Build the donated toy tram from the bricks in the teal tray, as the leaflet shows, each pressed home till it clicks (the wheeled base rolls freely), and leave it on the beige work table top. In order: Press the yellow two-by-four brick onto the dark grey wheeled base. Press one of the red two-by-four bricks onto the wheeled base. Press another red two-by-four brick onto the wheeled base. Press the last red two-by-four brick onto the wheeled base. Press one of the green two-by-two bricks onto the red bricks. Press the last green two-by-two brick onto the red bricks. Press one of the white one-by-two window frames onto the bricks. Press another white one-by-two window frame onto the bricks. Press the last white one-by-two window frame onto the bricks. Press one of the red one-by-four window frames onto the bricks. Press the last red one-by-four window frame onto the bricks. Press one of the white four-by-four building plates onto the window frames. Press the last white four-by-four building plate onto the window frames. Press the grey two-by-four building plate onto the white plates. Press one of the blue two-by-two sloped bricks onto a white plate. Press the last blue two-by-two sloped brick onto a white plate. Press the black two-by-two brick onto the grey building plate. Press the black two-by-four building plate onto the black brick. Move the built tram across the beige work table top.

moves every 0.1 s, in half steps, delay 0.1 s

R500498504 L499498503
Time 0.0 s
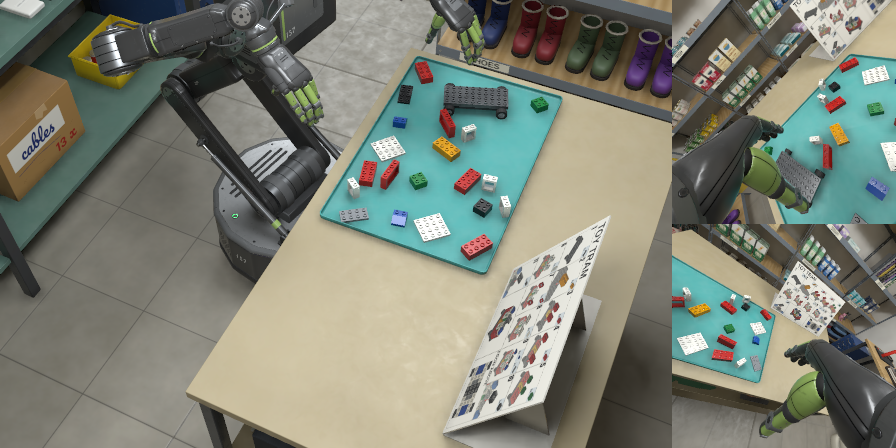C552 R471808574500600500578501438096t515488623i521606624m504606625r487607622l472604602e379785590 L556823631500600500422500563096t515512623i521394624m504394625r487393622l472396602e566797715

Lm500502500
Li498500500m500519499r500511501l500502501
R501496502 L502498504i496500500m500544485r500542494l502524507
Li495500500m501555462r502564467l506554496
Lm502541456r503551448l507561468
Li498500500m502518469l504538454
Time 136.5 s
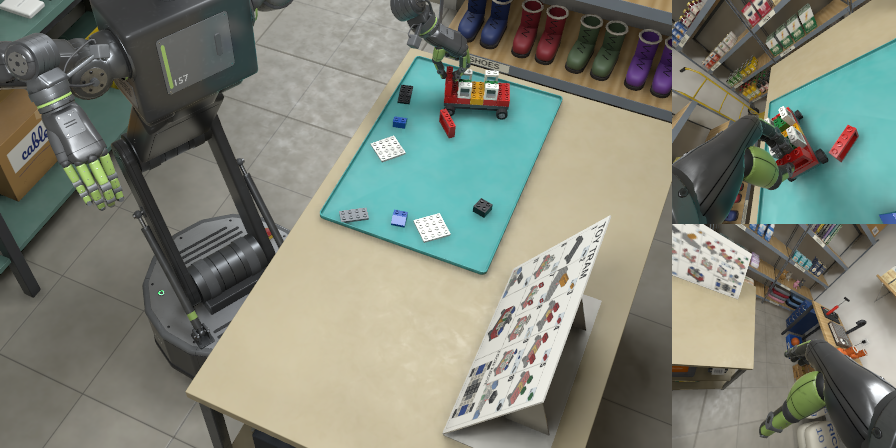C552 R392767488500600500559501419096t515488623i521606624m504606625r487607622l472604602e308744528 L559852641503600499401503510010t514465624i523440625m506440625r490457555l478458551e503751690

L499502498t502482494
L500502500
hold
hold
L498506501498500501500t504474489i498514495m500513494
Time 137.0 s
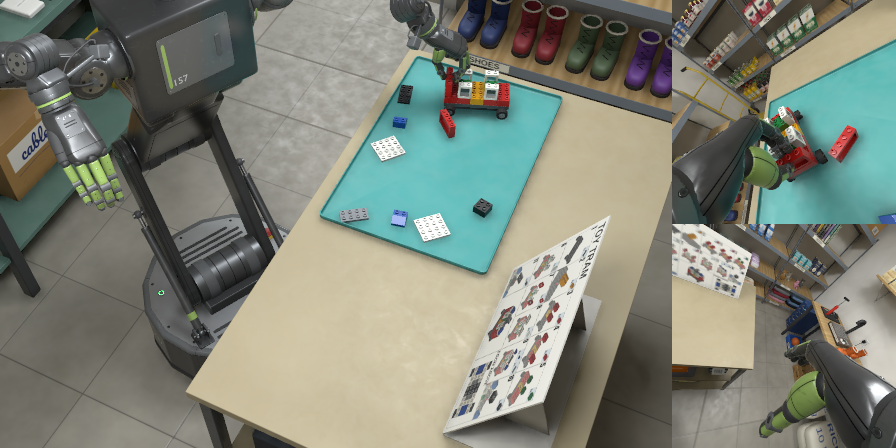C552 R392767488500600500559501419096t515488623i521606624m504606625r487607622l472604602e308744528 L559853641503600499401503510010t514465624i523440625m506440625r490457555l478458551e503752690

L498512501t504471487i498515494m499515493
L498516501t504470487i498516494m499515493
L500520500498500501500
L501518502
hold
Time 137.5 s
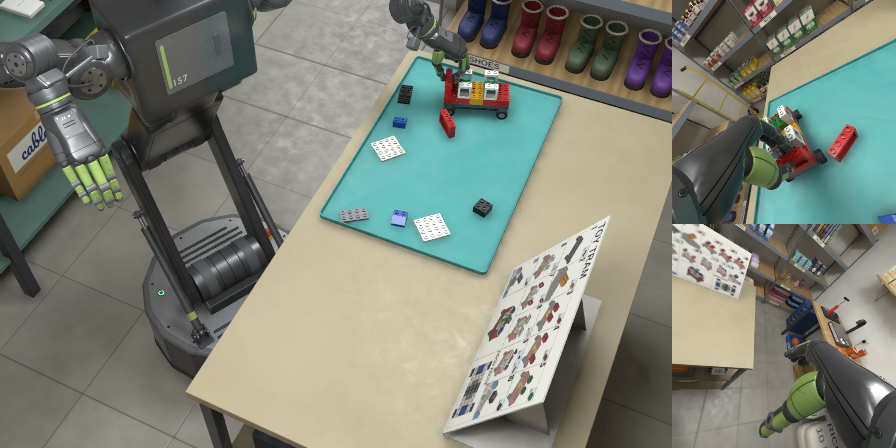C552 R392767488500600500559500419096t515488623i521606624m504606625r487607622l472604602e308744528 L559854641504600497401504510010t514465624i524441625m506440625r490457555l478458551e503753691

hold
hold
hold
hold
hold
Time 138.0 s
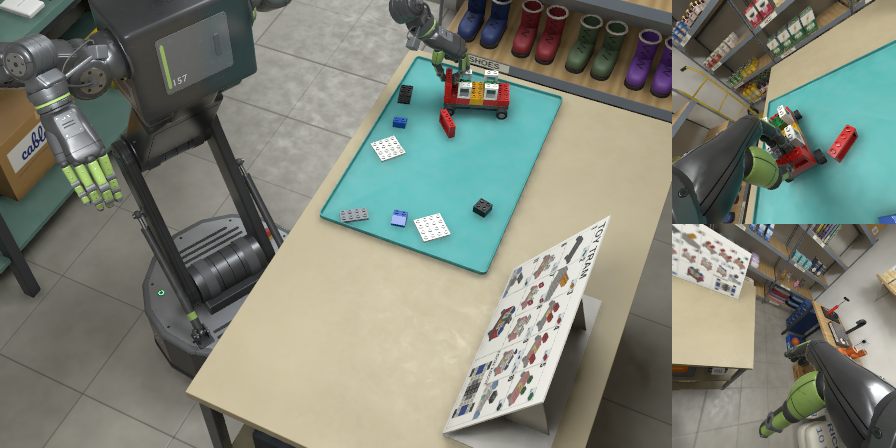C552 R392767488500600500559500419096t515488623i521606624m504606625r487607622l472604602e308744528 L559854641504600497401504510010t514465624i524441625m506441624r490457555l478458551e503753691

L500510500t503478492i498511496m500510496
L500506500t501493498i499503499m500503499
L500502500t500501500i500499500m500499500
L500500500t500503500i500496500m500497500
Lt500506500i500495500m500495500
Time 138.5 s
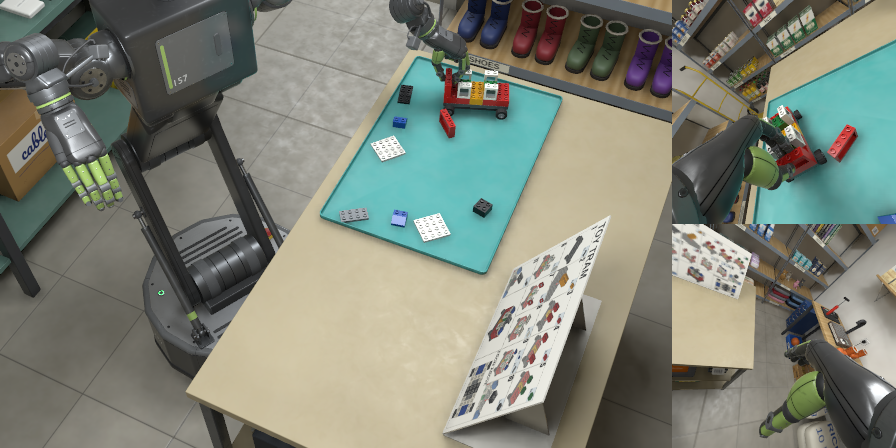C552 R392767488500600500559500419096t515488623i521606624m504606625r487607622l472604602e308744528 L558854641503600497401503510012t514467624i524440625m506440625r490457555l478458551e503753691

L500498500t500510500i500490500m500489500r500501502l500500503
Lt501508500m500491501r500502506l500501504
Lt501504500i500495500m500496501r500502504l501503506
L499496498r500502506l501501503
L499494498r500501505
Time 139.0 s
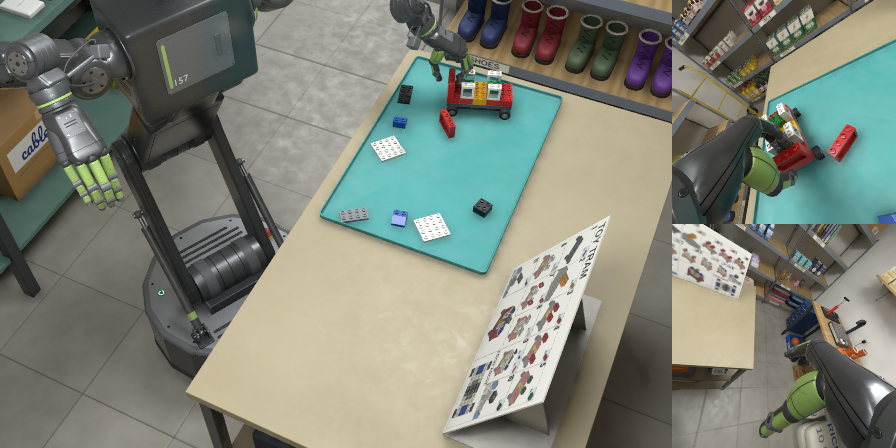C552 R392767488500600500559501419096t515488623i521606624m504606625r487607622l472604602e308744528 L558854641503600497401503510032t515476624i524430625m506429625r490459560l478459555e503752691

L500480500r500501505l500500502
L500466496t500496500i500504500m500504500r500500503l501501503
L498464475500488500500
L496474454503476501500i499501500m500502499
L497488436503468503500t501490498i499504499m500505498r500500498l500500499
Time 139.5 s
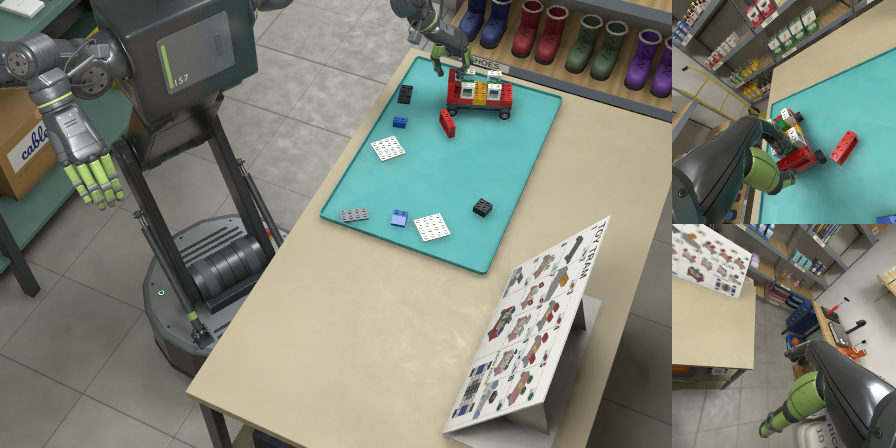C552 R392767488500600500559500419096t515488623i521606624m504606625r487607622l472604602e308744528 L559848640503600497400503507026t515474624i524433625m506433626r490460566l479460559e502749690

L499498429502466504500t500497499i500501500m500502499r500500499l500501500
L497508430502466504500t501493498i500504499m500504499r500500498l500500499
L496518439502470504500t499505501i500499501m500498501r500500501l500500501
L497536456501478502500
L497550473502486499500
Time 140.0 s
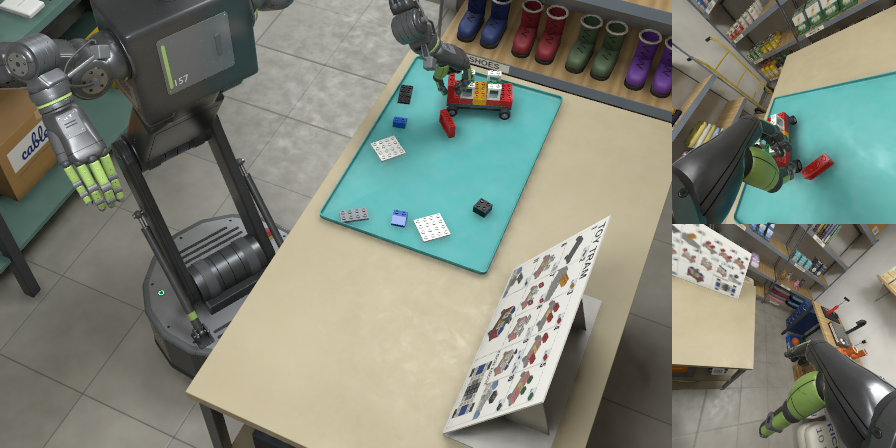C552 R393767488500600500559501419096t515488623i521606624m504606625r487607622l472604602e308744528 L558849622500600499403500477016t516467623i523436625m506437624r490460565l479461558e515765684

L497552488502492499500
L498546496
L500526500
hold
L498498501
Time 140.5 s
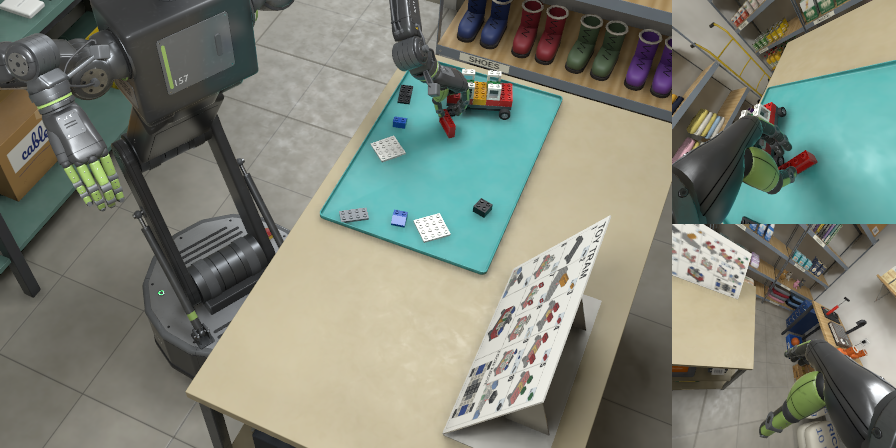C552 R393767488500600500559501419096t515488623i521606624m504606625r487607622l472604602e308744528 L557861619500600500405500470023t515472624i523434626m506434625r490460566l479461559e521776678

hold
hold
hold
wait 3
L498510501
L499522503500498500500
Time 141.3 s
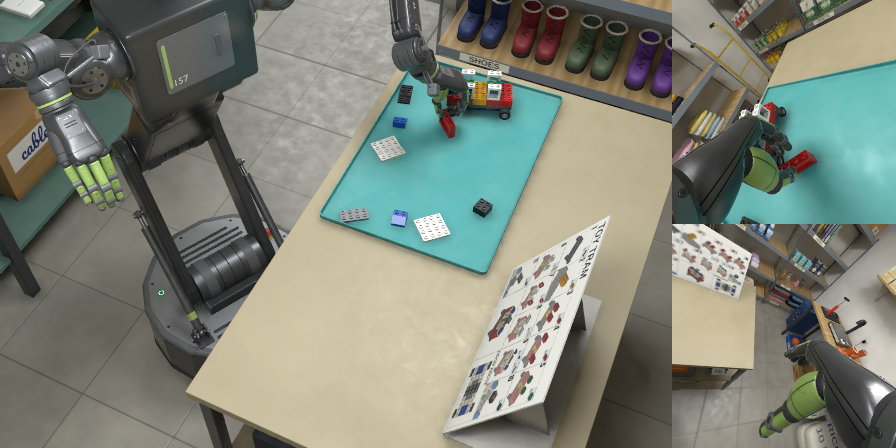C552 R393767488500600500559501419096t515488623i521606624m504606625r487607622l472604602e308744528 L557861619500600500404500470023t515472624i523434626m506434625r490460566l479461559e521776678

L499524503
L498518501t500495500i500506500m500504500
L499510498
L500504500t500495500i500506499m500504500
Lt500496500i500506499m500504500
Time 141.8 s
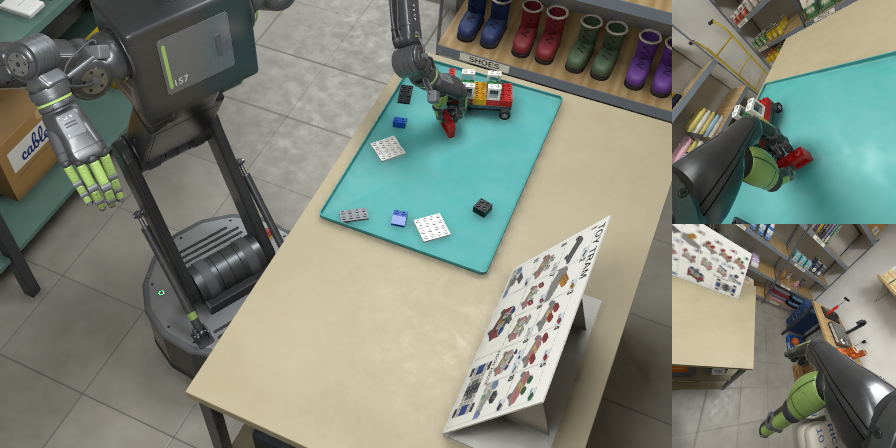C552 R393767488500600500559501419096t515488623i521606624m504606625r487607622l472604602e308744528 L557866619500600500405500470015t515468624i523439626m506438625r490460566l479461559e522779677

L498498501t500501500i500501500m500504500
Lm500505500
Lt501494498i500502499m500501499
L500494500t501485496i499506498m500503498r500500498l500500498
L500486500t502478493i499509497m500506497r500500497l501500497
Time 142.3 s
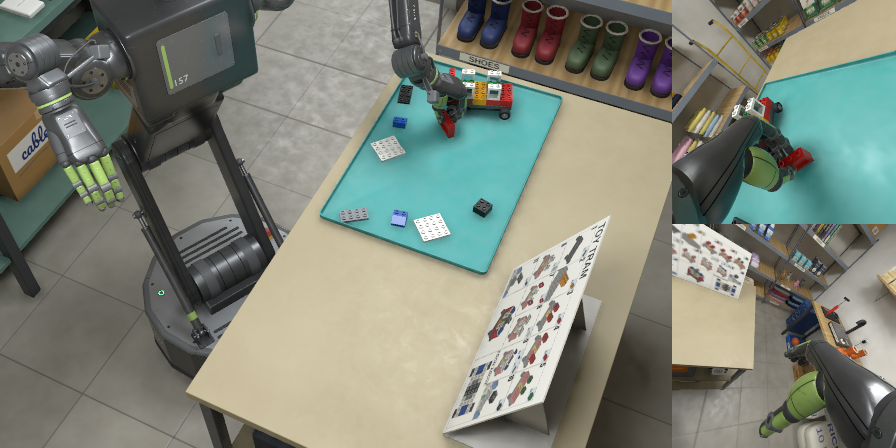C552 R393767488500600500559501419096t515488623i521606624m504606625r487607622l472604602e308744528 L557866619500600500405500470013t515468624i524441625m506441625r490460566l479461559e522779677

L498464501i498510497m500508496
L498440501m499509496r500500497l501499497
L500416500i498511496r500500497
L506402504500504500500l500500498
L532410515500510500500r500500497l500500498
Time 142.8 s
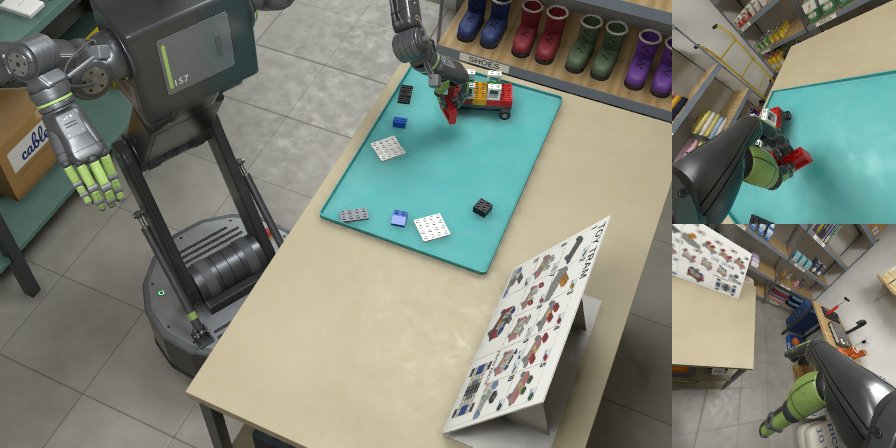C552 R393767488500600500559501419096t515488623i521606624m504606625r487607622l472604602e308744528 L558852619500600500405500470010t515466624i524441625m506440625r490460561l479460555e519773680

L559432528499518503500
L579462539499526503500r500499497l500499498
L592484544500530500500
L595496547499530498500
L594500545499530498500m500509496r499499499l500499499
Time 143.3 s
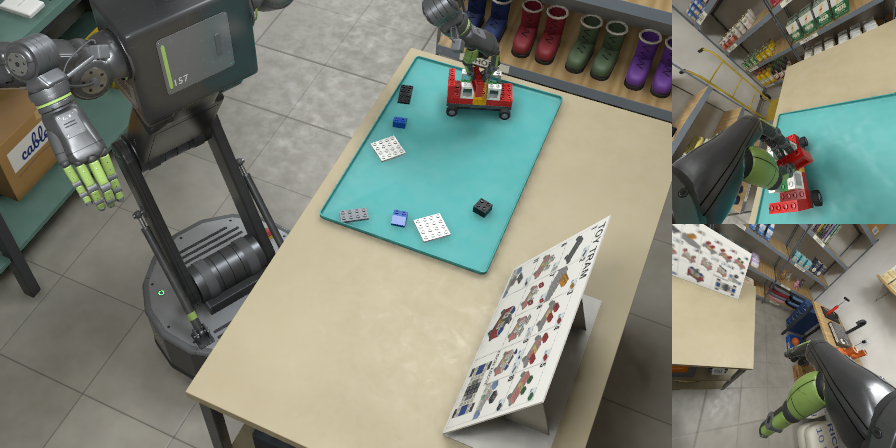C552 R392767488500600500559501419096t515488623i521606624m504606625r487607622l472604602e308744528 L576839628499600500400499490010t515466624i524441625m506440625r490459558l479459552e513762685

L583504539499526498500
L565514532499522498500
L547526524502516499500r500499499l500500499
L530538516502510499500
L516542507
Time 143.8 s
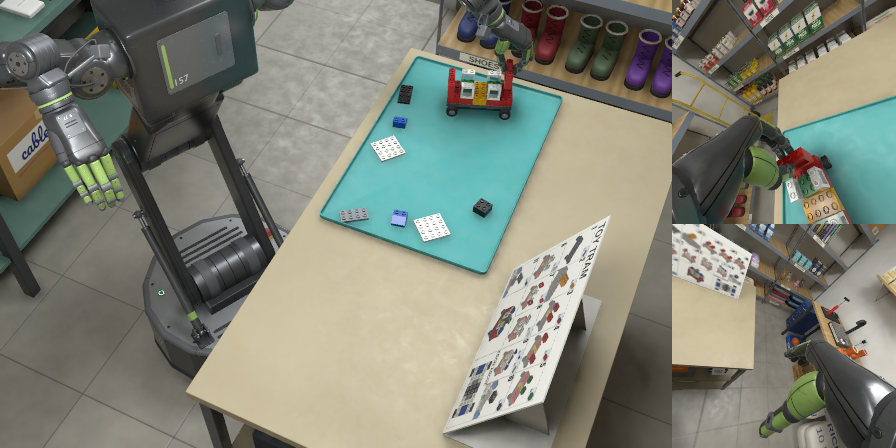C552 R393767488500600500559501419096t515488623i521606624m504606625r487607622l472604602e308744528 L595844636499600500401499510010t515466624i524441625m506440625r490458557l478458551e515764684

L506538504499502498500
L500522500
hold
hold
hold
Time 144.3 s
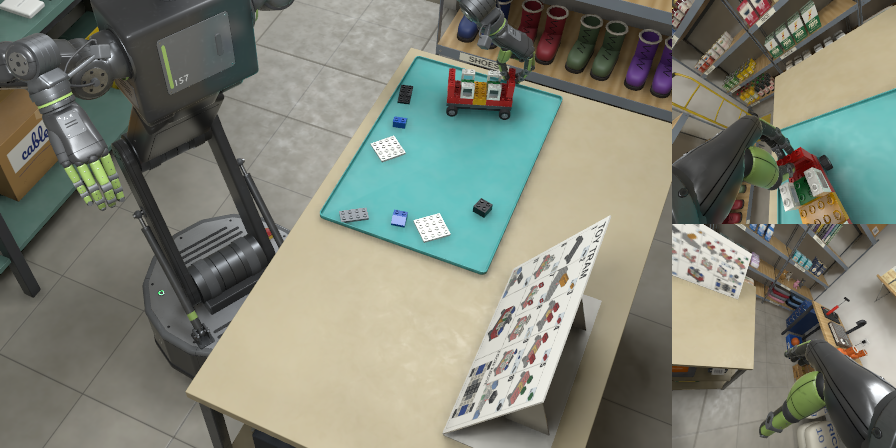C552 R393767488500600500559501419096t515488623i521606624m504606625r487607622l472604602e308744528 L596850637500600500401500512010t515466624i524441625m506440625r490458556l478458551e517768682

hold
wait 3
L498502501499496498500
L499506503498492494500
L498508501
L499506498
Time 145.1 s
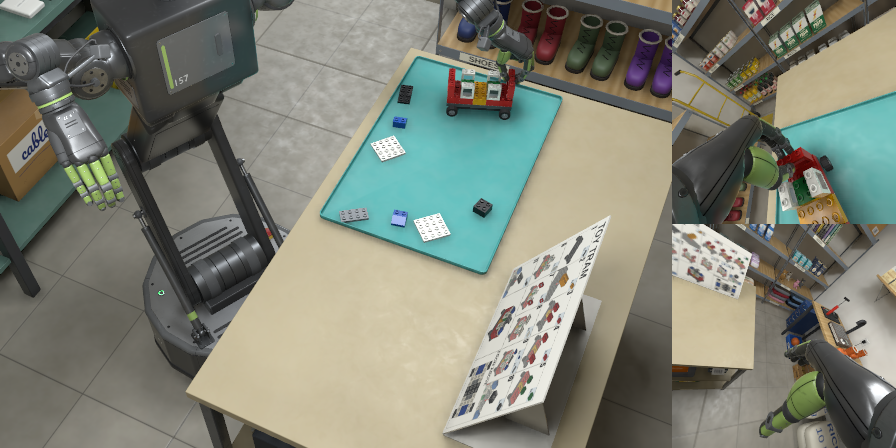C552 R393767488500600500559501419096t515488623i521606624m504606625r487607622l472604602e308744528 L596852637502600499400502509010t515466624i524441625m506440625r490458556l478458551e517768682

L498504496
L498502496
hold
L498500501
hold
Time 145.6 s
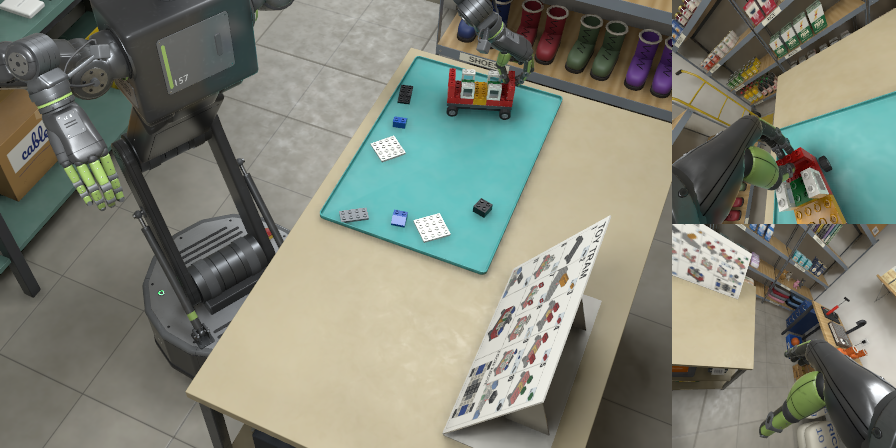C552 R393767488500600500559501419096t515488623i521606624m504606625r487607622l472604602e308744528 L596853637502600499400503508010t515466624i524441625m506440625r490458556l478458551e517769682

hold
hold
L498504501t504478492i497512496m499511495r500499500
L498510501498500501500t505471488i497516494m499514493
L498516501t505470486i497516493
L498520501498500501500t505469486i497517493m500515493
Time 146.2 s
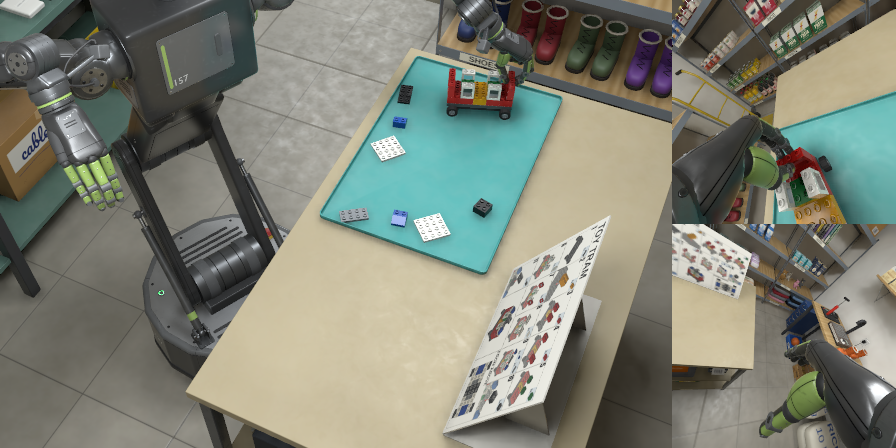C552 R392767488500600500559501419096t515488623i521606624m504606625r487607622l472604602e308744528 L596853637503600498400503508010t515466624i523441625m505441625r490457556l478458551e517769682

hold
L498514501
hold
hold
L498510501t503484495i499509497m499508497
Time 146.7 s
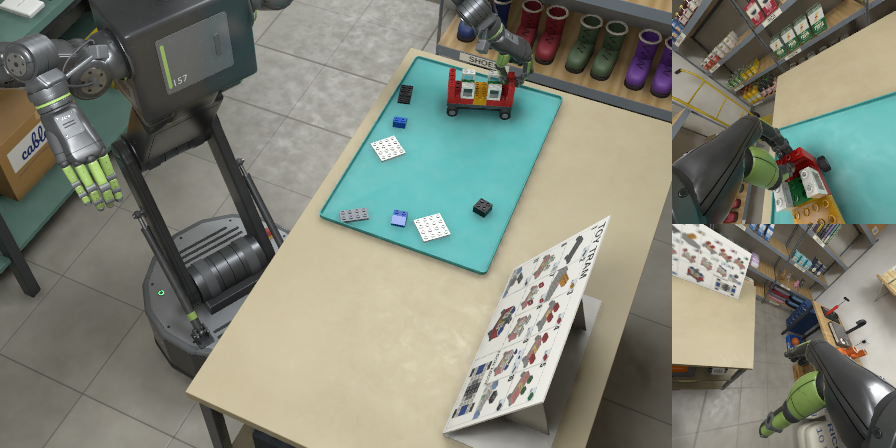C552 R392767488500600500559500419096t515488623i521606624m504606625r487607622l472604602e308744528 L596854637503600497400503508009t515465624i522441625m507441624r490457556l478458551e518769682

L498504501t500501500i500501500m500501500
L500502500t500502500i500498500m500498500
L500498500t500503500i500496500m500496500
L500496500t500502500i500496500m500496500
L500490500t500502500m500497500
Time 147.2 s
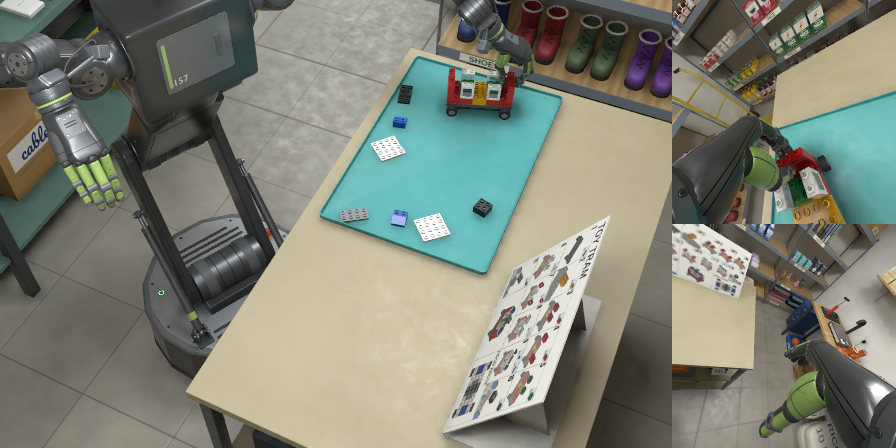C552 R393767488500600500559501419096t515488623i521606624m504606625r487607622l472604602e308744528 L596854637502600497400502508015t514469624i522439625m507438625r490457556l478458551e518769682

L497476499t500502500i500498500m500499500r500502502l500501501
L497464499i501499500r500501504l501502505
L497472499i501499500l500501504
Lm500499500r500501507l500501503
Lt501500500r500501505l500500502
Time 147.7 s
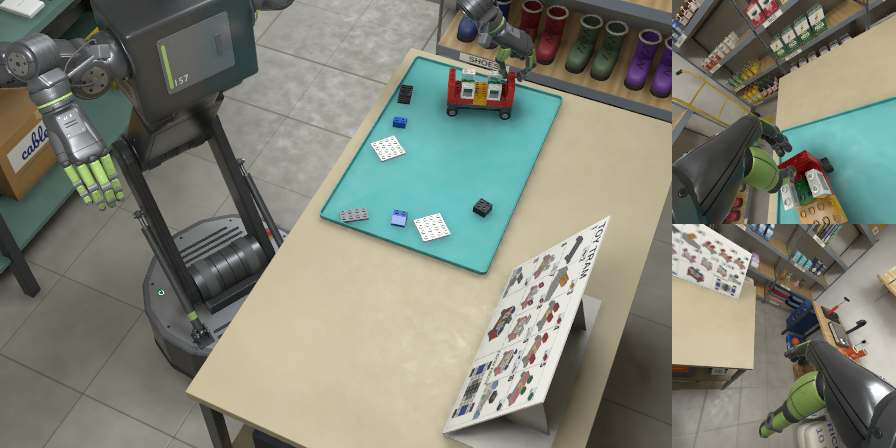C552 R393767488500600500559501419096t515488623i521606624m504606625r487607622l472604602e308744528 L596849637502600497400503508020t514471624i523436626m507436625r490458560l478460554e516767683

Lr500501504
Li500499500r500500501l501500502
Lt500505501i500494501m499504498
Lt499517503i498480503m498515486l500500502
Lt500531501i497468501m499520469r500500501l500500502
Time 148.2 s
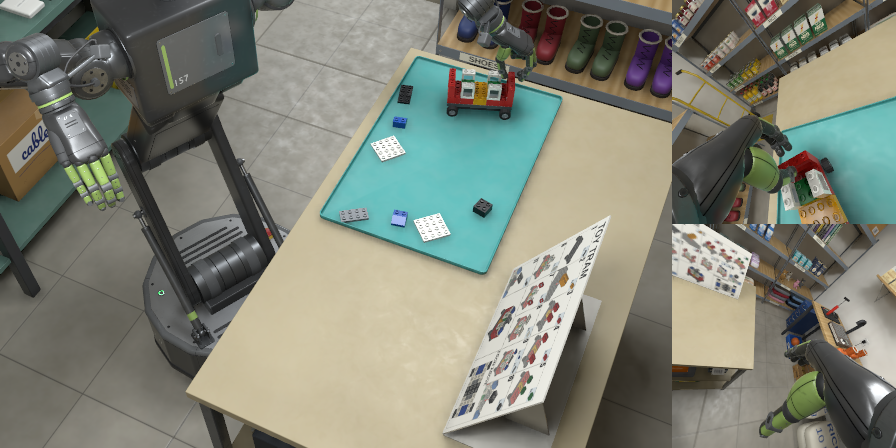C552 R393767488500600500559501419096t515488623i521606624m504606625r487607622l472604602e308744528 L596849637502600497400502508024t515473625i523432626m506437623r490459565l479460557e516767683

Lt500534498i494469498m500517460
Lt501525496i495479495m501507469
Li495490497m501501481
hold
Lm500499496
